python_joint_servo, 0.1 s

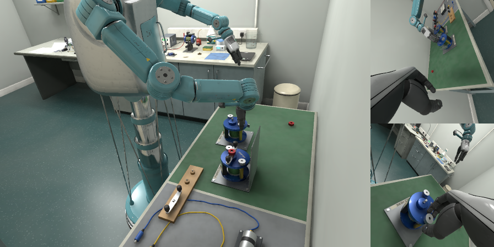R joints 45 22 -52 56 83 -66 -77, 481 -139 102, 0 0 -100, 2 100 0, 26, tips 14 26 124, 24 68 125, 6 67 125. L joints 44 67 -64 105 73 -35 -39, 459 297 210, 31 14 -94, -42 91 0, 11, tips 16 -28 124, 16 -65 125, 6 -43 74. Torso joints 491. Base. Camera 459 -999 656, -20 82 -53, 98 18 -9
right.servo_j([0.777, 0.384, -0.900, 0.979, 1.445, -1.146, -1.343])
right.gripper.move(0.026)
right.move_thumb(0.014, 0.026, 0.124)
right.move_index(0.024, 0.068, 0.125)
right.move_middle(0.006, 0.067, 0.125)
left.servo_j([0.768, 1.164, -1.121, 1.824, 1.279, -0.618, -0.675])
left.gripper.move(0.011)
left.move_thumb(0.016, -0.028, 0.124)
left.move_index(0.016, -0.065, 0.125)
left.move_middle(0.006, -0.043, 0.074)
torso.move(0.491)
base.move(0.000, 0.000, 0.000)

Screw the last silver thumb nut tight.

right.servo_j([0.777, 0.384, -0.900, 0.981, 1.442, -1.144, -1.337])
right.gripper.move(0.024)
right.move_thumb(0.015, 0.029, 0.124)
right.move_index(0.024, 0.066, 0.125)
right.move_middle(0.006, 0.066, 0.125)
left.servo_j([0.768, 1.164, -1.121, 1.824, 1.280, -0.617, -0.676])
left.move_index(0.015, -0.065, 0.125)
